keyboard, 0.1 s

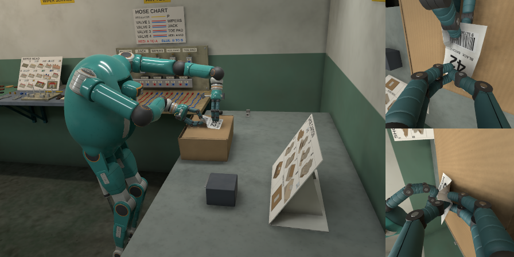R 12 590 1578, 89 43 -16, -42 90 9, 0, tips 0 -7 144, 12 4 145, -12 3 146. L 86 576 1563, -9 91 -40, 17 42 89, 0, tips 0 5 144, 12 -2 146, -12 -2 146. Base. Camera 735, -2 37 93, 100 6 0

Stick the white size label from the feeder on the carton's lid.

L> f7 s1
